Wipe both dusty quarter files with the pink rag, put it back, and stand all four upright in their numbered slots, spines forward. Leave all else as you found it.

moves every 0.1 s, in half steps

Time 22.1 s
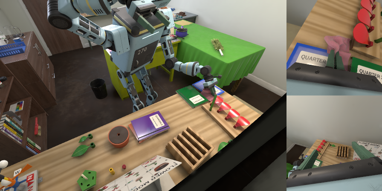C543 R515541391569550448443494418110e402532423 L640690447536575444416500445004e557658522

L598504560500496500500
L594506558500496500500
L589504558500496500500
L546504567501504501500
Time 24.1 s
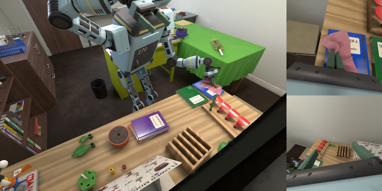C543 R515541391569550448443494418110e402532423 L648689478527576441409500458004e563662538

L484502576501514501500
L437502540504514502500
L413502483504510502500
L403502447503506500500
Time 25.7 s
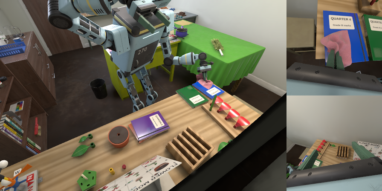C543 R515541391569550448443494418110e402532423 L636689496516578440403500474004e556666551

L456500475501500499500
L413502447501502499500
L404502443503504500500
L434502462
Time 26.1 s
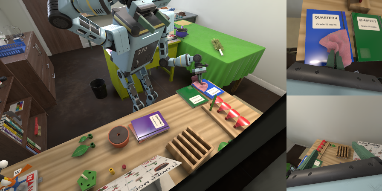C543 R515542391569550448443494418110e402532423 L619689486515579441403500476004e545668548

L473502484
hold
hold
hold
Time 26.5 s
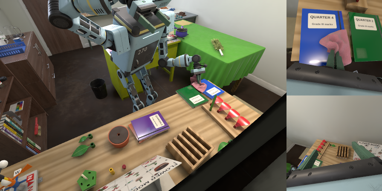C543 R515541391569550448443494418110e402532423 L618689485515579441403500476004e542668548

hold
hold
hold
hold
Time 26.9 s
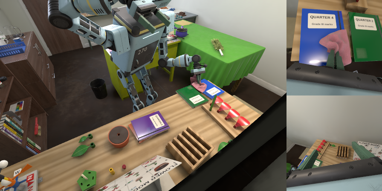C543 R515542391569550448443494418110e402532423 L618689485515579441403500476004e542668548

hold
hold
L501480499
L503454497501502499500
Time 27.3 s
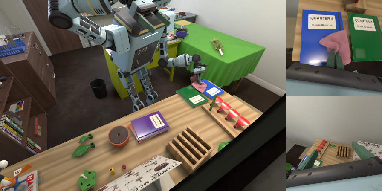C543 R515542391569551448443494418110e402532423 L618686485515579441403500476004e543668547

L503426492506502495500
L495412483510504491500e535492479
L482408471516506485500e537490472
L470416457522508480500e533486465
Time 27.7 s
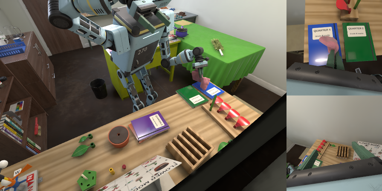C543 R515542391569551448443494418110e402532423 L615668480520583448403511480004e549666543

L455430441525510477500e525486459
L445446431526514475500e518486457
L438464427524514473500e510488459
L435476424521514473500
